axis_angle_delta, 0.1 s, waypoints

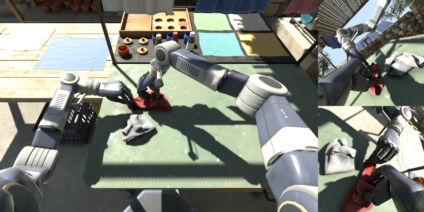R 541 35 848, -2 -24 -97, 10 97 -24, 35, tips 15 22 124, 21 72 125, 4 72 125, -13 72 121, -28 74 109. L 511 131 848, 0 -56 -83, -1 83 -56, 0, tips 12 -41 124, 22 -48 125, 9 -53 127, -13 -47 122, -27 -49 110. Base. Head 0 55. Camera 107 1 1402, 57 0 -82, 0 -100 0

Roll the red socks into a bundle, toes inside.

right position: -0.1 -0.1 2.3; rotation: 0.97 -0.24 0.07 0.4; gripper: 3.5; thumb: 0.0 -0.1 0.0; index: 0.0 0.0 0.0; middle: 0.1 0.1 0.0; ring: -0.1 0.0 0.0; little: 0.0 0.0 0.0
left position: 0.0 0.0 0.1; rotation: 1.00 -0.08 -0.06 0.5; thumb: 0.8 -3.4 -1.8; index: -0.4 2.0 -1.0; middle: -0.4 1.4 -0.8; little: 0.0 0.0 0.0
base: -0.1 0.0 0.0
head: -0.6 -0.6
